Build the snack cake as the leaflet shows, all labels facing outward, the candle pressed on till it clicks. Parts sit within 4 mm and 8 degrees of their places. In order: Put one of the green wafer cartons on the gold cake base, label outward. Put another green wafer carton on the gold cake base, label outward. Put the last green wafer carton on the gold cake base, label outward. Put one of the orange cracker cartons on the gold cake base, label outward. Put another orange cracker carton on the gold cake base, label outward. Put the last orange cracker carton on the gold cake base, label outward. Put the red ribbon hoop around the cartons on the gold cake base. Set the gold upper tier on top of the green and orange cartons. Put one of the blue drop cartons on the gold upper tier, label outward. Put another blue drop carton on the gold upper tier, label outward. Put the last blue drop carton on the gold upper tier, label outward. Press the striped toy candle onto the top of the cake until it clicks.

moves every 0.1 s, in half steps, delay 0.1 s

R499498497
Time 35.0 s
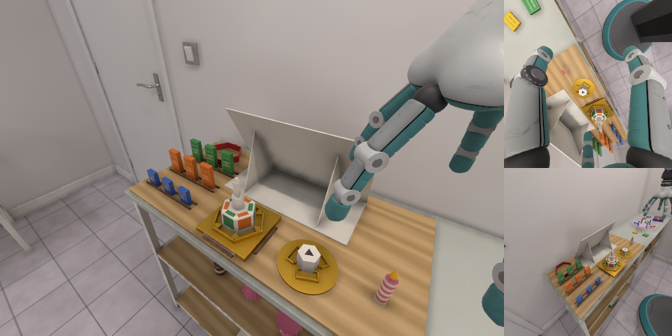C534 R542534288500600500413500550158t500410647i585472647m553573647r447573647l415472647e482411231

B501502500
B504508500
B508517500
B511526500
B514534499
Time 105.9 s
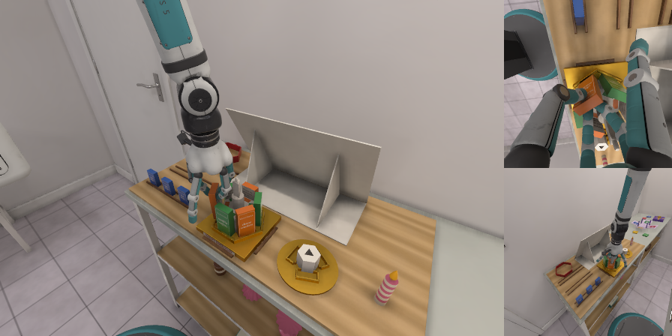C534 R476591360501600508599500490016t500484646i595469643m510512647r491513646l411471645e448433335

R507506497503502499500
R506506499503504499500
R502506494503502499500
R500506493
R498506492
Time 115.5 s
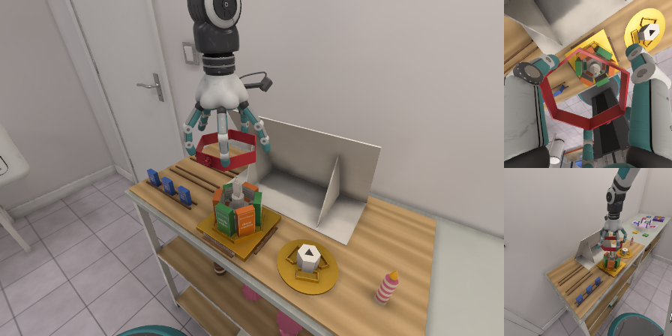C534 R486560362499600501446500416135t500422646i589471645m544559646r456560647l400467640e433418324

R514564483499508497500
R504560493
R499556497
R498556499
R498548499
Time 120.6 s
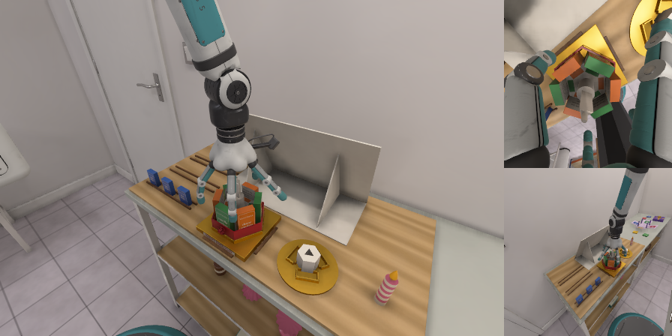C534 R489589358500600500442500419153t500416646i613464629m550568646r451568646l388464629e452435334

hold
hold
R498486499t500502500m498497500r502498500
R499470497500498500500t500506500m496495500r504495500
R509452489500484500500t500509500m494493500r505493500
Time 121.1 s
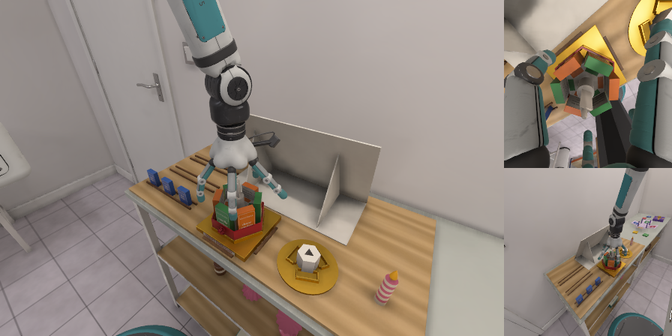C534 R489588358500600500442500419151t500416646i613464629m549567646r451568646l387464629e451434333

R521440483500466500500t500510500m494492500r506492500
R530446477500448500500t500508500m494491500r506491500
R535460473500436500500t500506500m494491500r506491500
R540472471500432500500t500505500m494491500r507491500
R544480469500430500500t500506500m493491500r507491500
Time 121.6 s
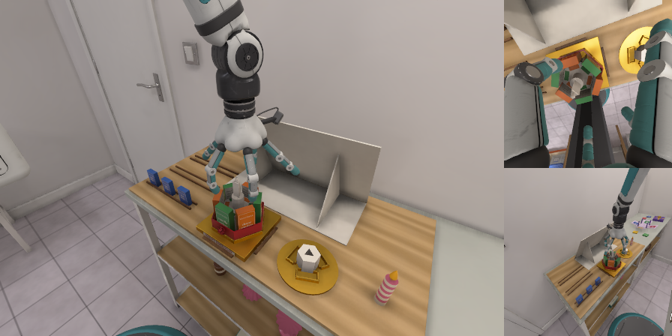C534 R495576354500600500469500405125t500429646i613464629m541556646r459556646l387464629e447427326

R545490465500430500500t500507500m493491500r507491500
R545500465500430500500t500508500m493491500r507491500
R542510465500430500500t500509500m493490500r507490500
R543516468498430499500t500508500m494491500r506491500
R541522470498430499500t500508500m497496500r502496500
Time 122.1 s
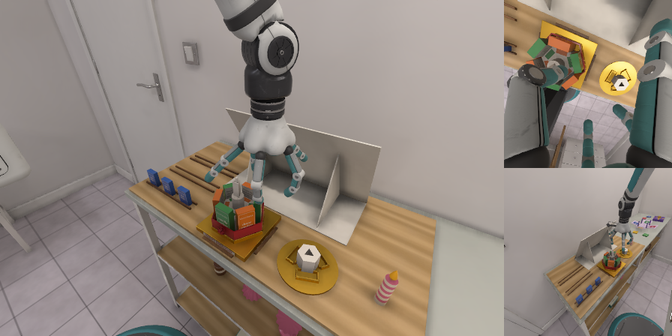C534 R508573345499600501541501409092t500441647i613464629m530541646r470541646l387464629e452429321

R539528470500430500500t500509500m498497500r502497500
R536532471501432498500t500510500
R533534472501432498500t500502500m498497500r502497500l501500501
R531536475500430500500t500501500m500500501r500499500l500499500
R530538477500430500500t500502500l500499500
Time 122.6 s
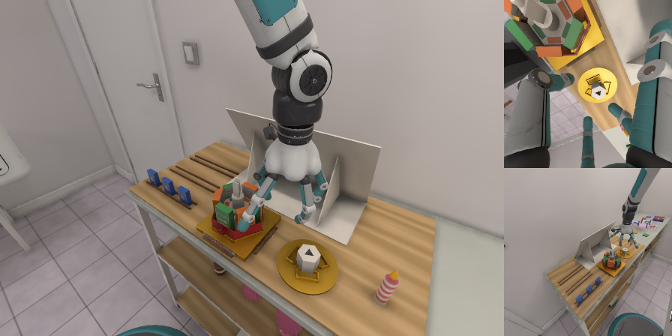C534 R519582337500600500589501454074t500453647i613464629m526536646r474536646l387464629e462437318

R529542478501430498500m499499500r501499500l500500501
R529544478501430498500t500507499i498500502m496495499r504496499l504502503
R527546477499436497500t500502500i500500499m500500499r500501500l500501500
R526548479499446497500m501501500l498500498
R520540484500468500500l496499496
